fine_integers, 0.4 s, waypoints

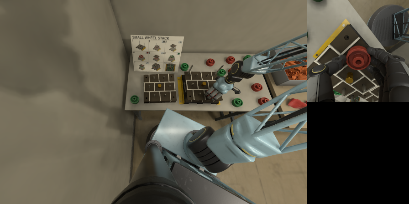R 485 -27 141, -2 1 -100, -95 32 2, 68, tips 0 -45 176, 30 33 177, 0 46 179, -30 37 178. Base. Camera -12 227 869, 29 15 -95, 45 -89 0
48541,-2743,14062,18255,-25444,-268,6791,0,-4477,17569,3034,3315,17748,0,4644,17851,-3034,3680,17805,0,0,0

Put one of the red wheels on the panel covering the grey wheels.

48453,-2704,13593,18265,-25456,-237,3971,0,-3327,17369,3034,2915,17648,0,3693,17701,-3034,3130,17705,-8,0,1
